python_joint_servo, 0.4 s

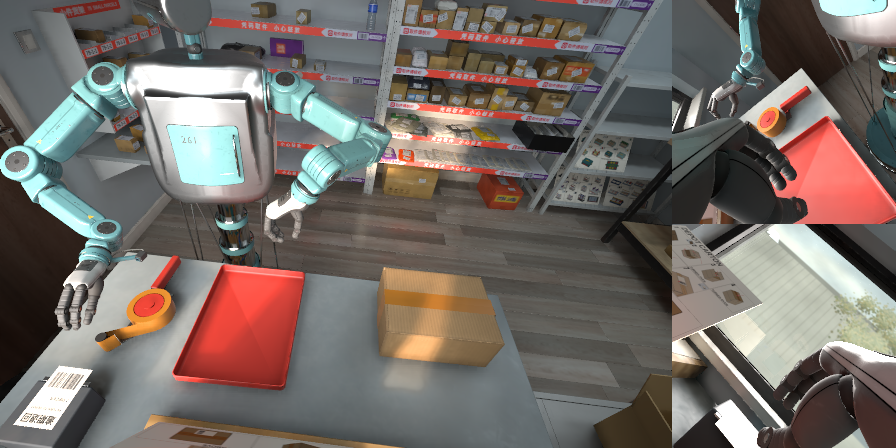R joints 50 43 -86 97 -40 -58 105, 578 -204 152, 73 -4 -68, 68 7 73, 32, tips 15 23 124, 21 70 125, 4 71 126. L joints 66 57 -57 101 101 -83 -50, 422 248 261, 0 12 -99, 0 99 12, 20, tips 15 -29 124, 21 -64 125, 4 -64 126. Torso joints 459. Base. Camera 995 284 797, -75 11 -66, 9 99 6
right.servo_j([0.875, 0.757, -1.503, 1.695, -0.704, -1.016, 1.840])
right.gripper.move(0.032)
right.move_thumb(0.015, 0.023, 0.124)
right.move_index(0.021, 0.070, 0.125)
right.move_middle(0.004, 0.071, 0.126)
left.servo_j([1.152, 0.989, -0.999, 1.767, 1.764, -1.449, -0.866])
left.gripper.move(0.020)
left.move_thumb(0.015, -0.029, 0.124)
left.move_index(0.021, -0.064, 0.125)
left.move_middle(0.004, -0.064, 0.126)
torso.move(0.459)
base.move(0.000, 0.000, 0.000)

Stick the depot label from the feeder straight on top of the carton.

right.servo_j([0.845, 0.576, -1.432, 1.454, -0.638, -1.096, 1.884])
right.move_index(0.021, 0.071, 0.126)
right.move_middle(0.004, 0.071, 0.125)
left.move_thumb(0.015, -0.029, 0.125)
left.move_middle(0.004, -0.064, 0.125)
